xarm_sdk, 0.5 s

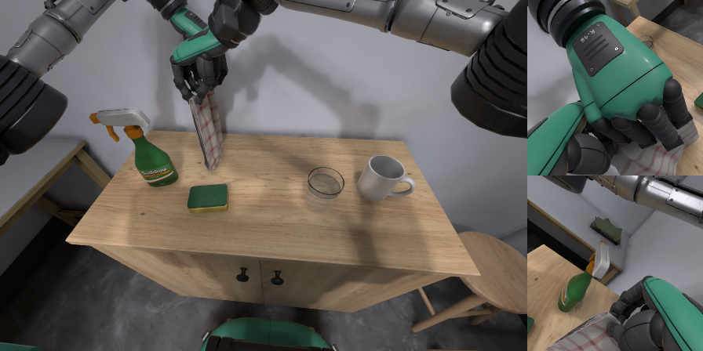R 542 187 282, 1 16 -99, 5 99 16, 0, tips 14 45 122, 20 58 126, 4 59 126, -12 48 120, -28 53 110. L 625 187 281, 1 13 -99, 3 99 13, 0, tips 13 -56 117, 23 -57 126, 3 -58 126, -13 -51 121, -27 -53 110. Base. Head 5 40. Camera 155 8 496, 65 7 -76, 8 -100 -1
right.set_servo_cartesian([541.6, 186.7, 282.3, 170.6, 0.3, 177.1])
right.set_gripper_position(0)
right.move_thumb(14.5, 44.7, 122.0)
right.move_index(20.1, 58.2, 125.7)
right.move_middle(4.2, 58.5, 126.4)
right.move_ring(-11.6, 48.2, 119.8)
right.move_little(-27.9, 52.9, 109.6)
left.set_servo_cartesian([625.1, 186.9, 280.6, 172.5, 0.3, 178.2])
left.set_gripper_position(0)
left.move_thumb(12.9, -56.4, 117.3)
left.move_index(23.5, -57.1, 125.8)
left.move_middle(2.7, -58.3, 126.1)
left.move_ring(-12.6, -50.9, 121.5)
left.move_little(-27.5, -53.2, 109.5)
base.move(0.0, 0.0, 0.0)
head.move(4.9, 40.0)

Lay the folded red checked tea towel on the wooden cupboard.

right.set_servo_cartesian([540.8, 163.1, 253.1, 170.4, 0.5, 177.0])
right.move_thumb(21.0, 79.1, 100.8)
right.move_index(19.6, 33.0, 113.7)
right.move_middle(4.8, 44.4, 119.1)
right.move_ring(-12.1, 46.8, 118.8)
right.move_little(-27.9, 52.8, 109.6)
left.set_servo_cartesian([625.4, 163.5, 253.3, 172.5, 0.3, 178.2])
left.move_thumb(19.9, -78.2, 102.4)
left.move_index(19.8, -34.8, 114.5)
left.move_middle(4.5, -44.2, 119.5)
left.move_little(-27.4, -53.1, 109.5)
base.move(-0.2, 0.0, 0.0)
head.move(4.8, 40.0)
